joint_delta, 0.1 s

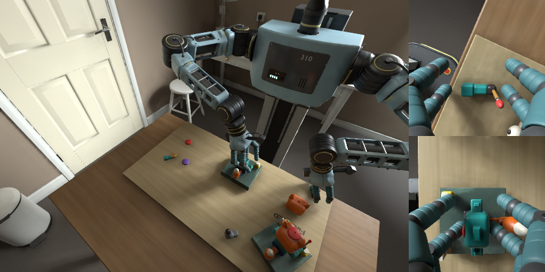R joints 93 35 -108 115 -90 48 -101, 386 12 102, 0 45 -90, 100 -1 0, 46, tips 19 -31 131, 19 31 131, -19 20 129, -19 -21 129. L joints 64 62 -92 131 -114 101 94, 296 264 40, -14 33 -93, 92 39 0, 64, tips 19 40 131, 19 -40 131, -19 -40 131, -19 40 131. Torso joints 674. Base. Camera 814 119 650, -58 -41 -71, -58 81 1

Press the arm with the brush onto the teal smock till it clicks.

R500504501502504501497501t500500500i500501500m500485495r500515495 L501500501500502501499501t500500500i500499500m500500500r500500500 B500500500
